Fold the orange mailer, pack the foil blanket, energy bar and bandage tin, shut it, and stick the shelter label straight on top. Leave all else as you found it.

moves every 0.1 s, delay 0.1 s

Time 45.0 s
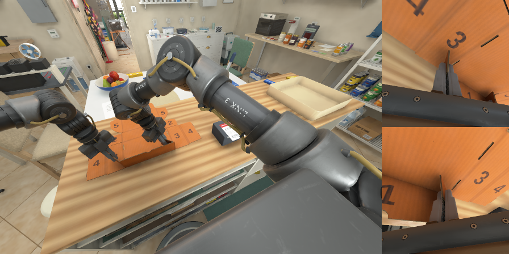C546 R470628347535594494541491591003e498532333 L416628324530595489554493584002e374543276 E476546

R506501511501529505500 L503501502502504500500
R507501511501529506500 L503500502502504500500
R508501510501529506500 L503500502502505501500
R509501509501529506500 L503500502502505501500
R510501508501529506500 L503500502502504501500
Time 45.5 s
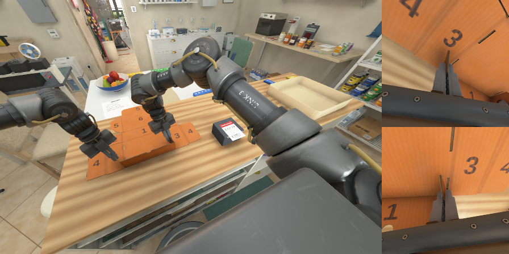C546 R474628351519596479581496558002e514534345 L417628324527596489560492580002e375542277 E476546

R511502507501529507500 L503501502502504500500
R512502506501529507528 L503500502502504501528
R514502504501531508500 L503500501503504501500
R515502503501531509540 L502499500504503501540
R514498501502530509539 L499498497506494500540
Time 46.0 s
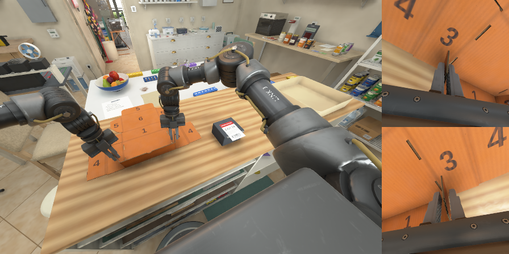C546 R481628353492597477600509504038e540540355 L418628324524597492565490575028e375540277 E476546

R512492500502525508528 L495492493506485498538
R511474503502516506500e539489501 L488476493505485498500
R509459510502506504500 L483460498504493499511
R505461522507494503500 L480460511507506503500
R501473531512484503500 L478473522511517507500
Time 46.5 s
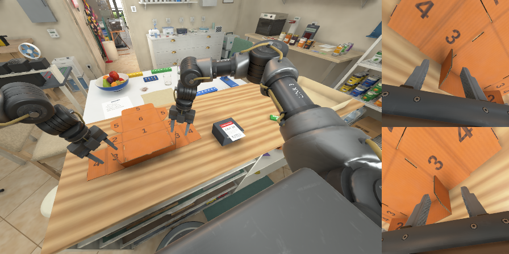C546 R485614360480597486598519492059e558535357 L411614325524597506558481579060e367535267 E476546

R495484537516478504500 L478484529513522510500
R491491538517476504500 L477491531514523510500e508484503
R488496539517476503500 L477496534513524510500
R487501540515478501500 L478502537511523510500
R484514541508483497500 L480515540503517508500
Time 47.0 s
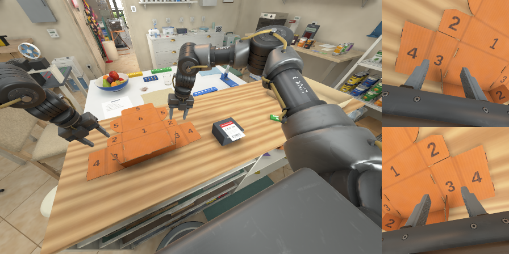C546 R480611379478597503591519536059e553529355 L399611342512598519587480546060e372528270 E476546

R482528540501490493500 L483527540496510506500
R482534535496495491500e433520492 L487533536491504503500
R485532528495498491500e430521486 L489532530490502502500
R487524521496499492500e433525482 L492525523492501502500
R492513512e457521487 L497513514496500502500
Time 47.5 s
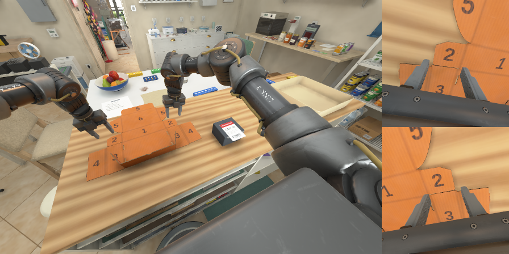C546 R473624393491600496590510542059e522538349 L393624356509599505591490541060e395539291 E476546

Re483511494 L500504505
hold
hold
R499503499 L500503500
R497516500500499500500 L499517499
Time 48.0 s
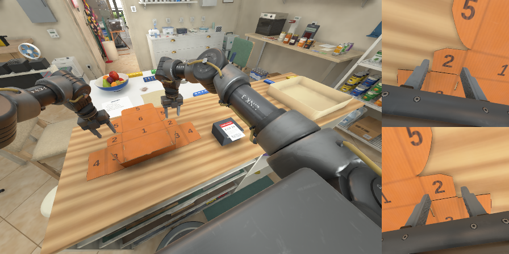C546 R472626394492600496590509542059e517541348 L393626357508600504590491542060e399541293 E476546

R495529500 L500530498499499500500
R495529500 L501529499
R495520499 L503519501500499500500
R496510499501500500500 L504509502
R496504497 L505504501
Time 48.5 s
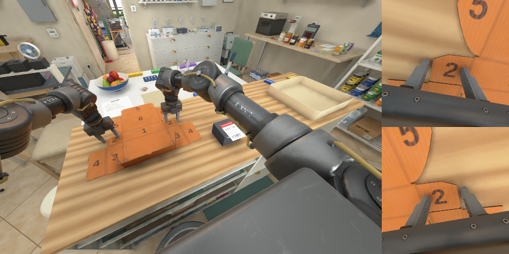C546 R470636394492600496590508543059e514550346 L394636357508600503590491543060e400549294 E476546

R495502496 L505502502
R495501497 L505501502
R495498498 L504498502
R497494499 L503494502
R497489498498500504500 L504488502502501497500
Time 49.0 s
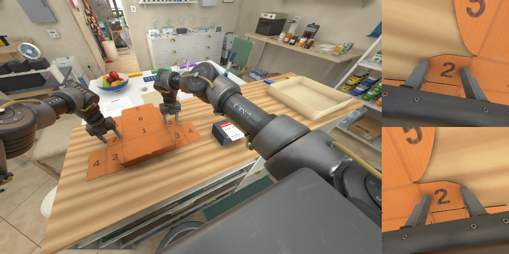C546 R469636393493600497590507543060e512549346 L395636358507600503590492543061e401548295 E476546

R496485497497500507500 L505485501503501494500
R495482497495499509500 L506481502505500490500
R493480496495499511500 L507480503505500488500
R491480495494499512500 L508480504506500487500
R490481495494500513500 L510482504506501488500
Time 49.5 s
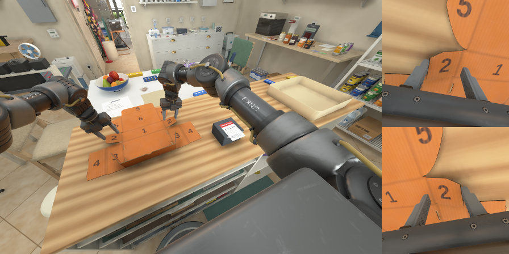C546 R467626392478597490587525542060e521544350 L397626359523597511587475542061e392544290 E476546

R489483495494500512500 L512484505505501488500
R490486495495500511500 L511486504504501489500
R496490498495499510500 L504490501504500490500
R505496502495499508500 L495496497503500491500
R514508507496500505500 L486508494
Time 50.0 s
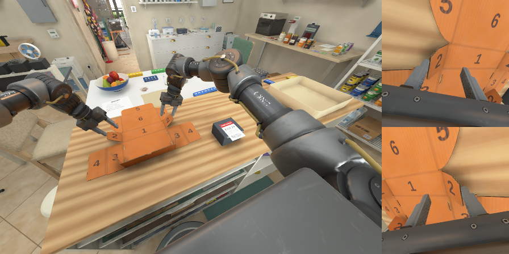C546 R466621392464592483583540540059e530543353 L398621359536592517583460540060e384543285 E476546

R516519508498500502500 L483520493
R512527505 L488528494500501499500
R504528502 L496528498
R497518499 L504518502
R492505496499499500500 L509504504
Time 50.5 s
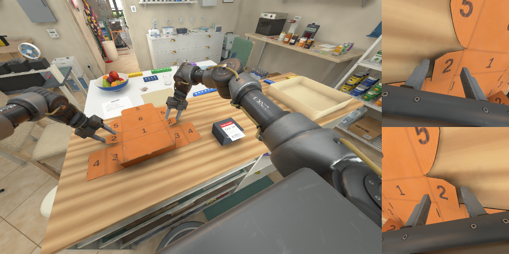C546 R470632393463591481582542539059e532551354 L394632357539591517582458539060e384551284 E476546

R490490494498499502500 L511491504500500497500
R490483493496499504500 L511483503500501494500
R489479494495499506500 L511479504501501492500
R487480494495499506500 L513479506501501492497
R484483496495499505500 L513483509501501493500
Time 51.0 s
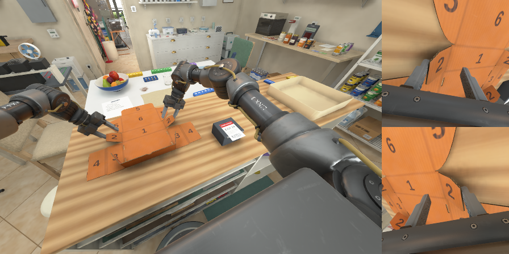C546 R464625391457587474578550537059e529549353 L400625360547586517578450538060e385549286 E476546

R483489497496499504481 L513489511501502495500e513498508
R488501499498499503500 L508501508501501497481
R497512500499500501461 L502512503500500499462
R503516501 L498517499
R505515501500500500471 L496514497500500500480
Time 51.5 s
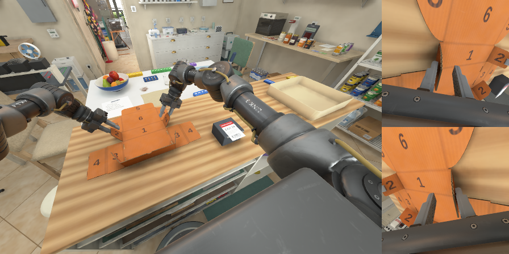C546 R461627390455584470576554536016e524552352 L402626362552584517576446536013e389551288 E476546

R507511502 L494511496
R507507503 L494507496501500499497
L495504498
L498501499500500500505
hold
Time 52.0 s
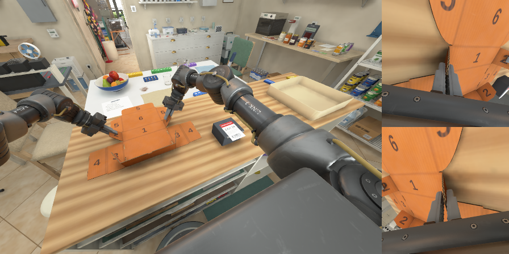C546 R463629391454584471576554536008e526554352 L400629361552584517576445536004e387553287 E476546

R501500500500500500492 L500500500500500500495
L500500500
hold
hold
hold
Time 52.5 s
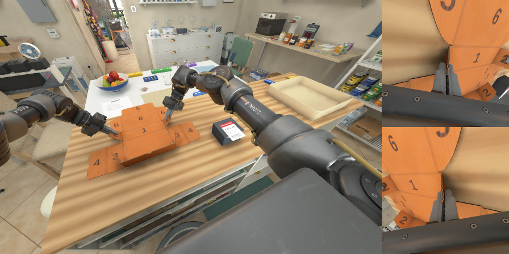C546 R463629391454584471576554536002e525554352 L400629361552583517575445536002e387553288 E476546

hold
R501500496506500505500 L501500497508500503500
R503497494514500510500 L502497494516500505500
R504494492519499513500e581513516 L503494492522501507500e442514449
R505493492523498515500e580525507 L503494491526502508500e447524444
R505493492526497518500 L502493490530503509500
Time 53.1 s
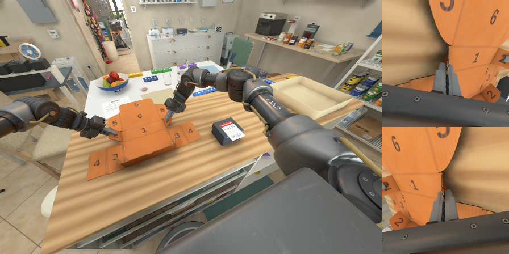C546 R464627389441580490567555549002e553558358 L401627359545580539581445521002e367557270 E476546

R506494491525497518500 L503494488521509507500
R506495491522497516500 L504497486506516506500
R505496494518497512500 L505501487489522505500
R504498497514496509500 L504503488480525505500
R504499496510492504500 L503502489484522507500
